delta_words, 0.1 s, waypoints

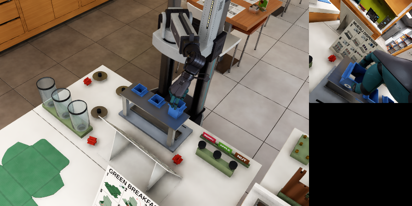R 175 1030 966, -5 100 -1, -64 -4 -77, 51, tips 15 13 122, 24 78 123, 6 78 123, -8 28 64, -17 31 56. Base. Camera 2067, 4 73 68, 100 -6 0

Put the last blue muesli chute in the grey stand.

R left 5 down 45 tipright 3 close 15t502521496i499488499m499488497r500500500l501500501 B500500500
